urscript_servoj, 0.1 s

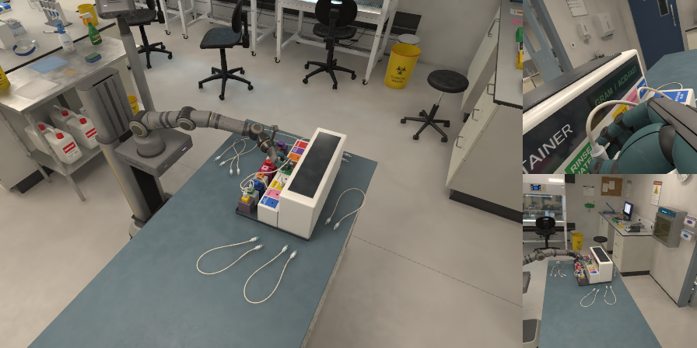R joints -13 66 12 37 94 -43 -18, 796 106 1024, 88 24 -41, 27 -96 1, 8, tips 13 28 104, 20 48 105, 5 49 105. Torso joints 526. Base. Camera 1159 -793 1977, -34 60 -72, 88 48 -1
servoj([-0.2195, 1.1491, 0.2057, 0.6488, 1.6385, -0.7490, -0.3130])
rq_move(229)
set_thumb([0.013, 0.028, 0.104])
set_index([0.020, 0.048, 0.105])
set_middle([0.005, 0.049, 0.105])
set_torso([0.526])
set_base([0.000, 0.000, 0.0000])

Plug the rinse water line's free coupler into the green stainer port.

servoj([-0.2204, 1.1470, 0.2030, 0.6574, 1.6350, -0.7485, -0.3041])
rq_move(255)
set_thumb([0.014, 0.044, 0.099])
set_index([0.018, 0.041, 0.102])
set_middle([0.005, 0.041, 0.101])
set_base([0.000, 0.000, -0.0001])
